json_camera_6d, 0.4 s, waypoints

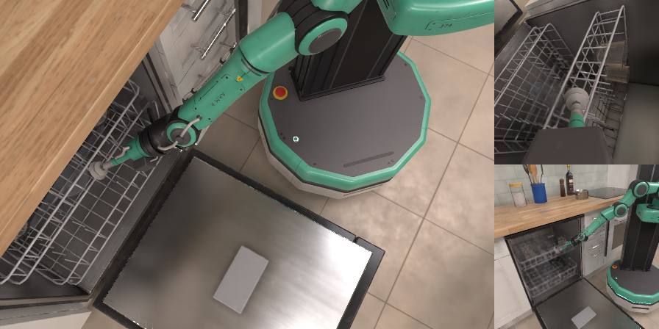R -345 14 962, -81 33 48, -53 -6 -85, 40. Camera 984, 0 -28 -96
{"arm": {"position": [-0.345, 0.014, 0.962], "rotation": [0.253, 0.941, -0.223, -0.526, -0.060, -0.848], "gripper": 0.040}}

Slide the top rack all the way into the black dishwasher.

{"arm": {"position": [-0.353, 0.010, 0.963], "rotation": [0.249, 0.942, -0.223, -0.525, -0.063, -0.849], "gripper": 0.040}}
